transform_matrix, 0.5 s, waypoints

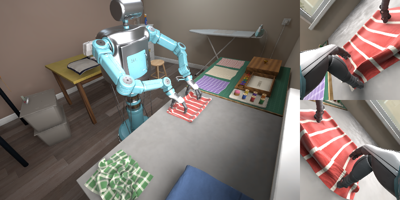R 510 -16 795, 1 0 -100, 100 9 1, 91, tips 15 -7 124, 21 98 125, 4 99 125. L 518 190 794, 1 0 -100, -100 9 -1, 93, tips 15 9 124, 21 -98 125, 4 -101 125. Base. Camera 899 -736 1461, -55 60 -58, 77 64 -7
right matrix: -0.086 0.996 0.005 0.510 0.996 0.086 -0.001 -0.016 -0.002 0.005 -1.000 0.795; gripper: 0.091; thumb: 0.015 -0.007 0.124; index: 0.021 0.098 0.125; middle: 0.004 0.099 0.125
left matrix: -0.088 -0.996 0.010 0.518 -0.996 0.088 -0.003 0.190 0.002 -0.011 -1.000 0.794; gripper: 0.093; thumb: 0.015 0.009 0.124; index: 0.021 -0.098 0.125; middle: 0.004 -0.101 0.125
base: 0.000 0.000 0.000

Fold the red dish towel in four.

right matrix: -0.086 0.996 -0.002 0.510 0.996 0.086 -0.003 -0.017 -0.003 -0.003 -1.000 0.792; gripper: 0.068; thumb: 0.015 0.010 0.126; index: 0.021 0.088 0.126; middle: 0.004 0.093 0.125
left matrix: -0.088 -0.996 0.002 0.517 -0.996 0.088 -0.003 0.190 0.003 -0.002 -1.000 0.791; gripper: 0.075; thumb: 0.015 -0.010 0.126; index: 0.021 -0.088 0.126; middle: 0.004 -0.096 0.125
